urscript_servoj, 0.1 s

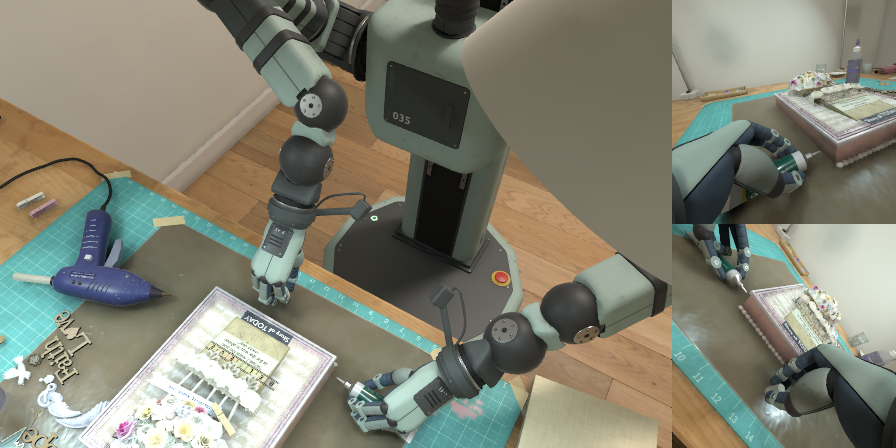R joints 134 10 61 108 59 2 3, 498 -20 21, -1 0 -100, 100 7 -1, 7, tips 12 28 105, 18 46 106, 3 50 105, -10 42 102. L joints 116 59 56 107 15 0 -25, 568 154 15, 8 -71 -70, -99 0 -11, 19, tips 13 -22 104, 20 -54 106, 6 -54 105, -9 -34 53. Torso joints 465. Camera 830 290 722, -53 -35 -77, -54 84 -1
servoj([2.3400, 0.1729, 1.0690, 1.8918, 1.0384, 0.0300, 0.0538]) # right
rq_move(231) # right
set_thumb([0.012, 0.028, 0.105]) # right
set_index([0.018, 0.046, 0.106]) # right
set_middle([0.003, 0.050, 0.105]) # right
set_ring([-0.010, 0.042, 0.102]) # right
servoj([2.0320, 1.0294, 0.9711, 1.8747, 0.2644, -0.0025, -0.4443]) # left
rq_move(195) # left
set_thumb([0.013, -0.022, 0.104]) # left
set_index([0.020, -0.054, 0.106]) # left
set_middle([0.006, -0.054, 0.105]) # left
set_ring([-0.009, -0.034, 0.053]) # left
set_torso([0.465])

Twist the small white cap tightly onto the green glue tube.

servoj([2.3677, 0.1792, 1.0792, 1.8809, 1.0467, -0.0048, 0.0405]) # right
rq_move(255) # right
set_thumb([0.014, 0.037, 0.102]) # right
set_index([0.017, 0.041, 0.104]) # right
set_middle([0.003, 0.049, 0.104]) # right
set_ring([-0.010, 0.043, 0.102]) # right
servoj([2.0457, 1.0275, 0.9743, 1.8747, 0.2771, -0.0080, -0.4342]) # left
rq_move(242) # left
set_thumb([0.014, -0.030, 0.102]) # left
set_index([0.019, -0.048, 0.104]) # left
set_middle([0.005, -0.049, 0.103]) # left
set_ring([-0.009, -0.034, 0.051]) # left
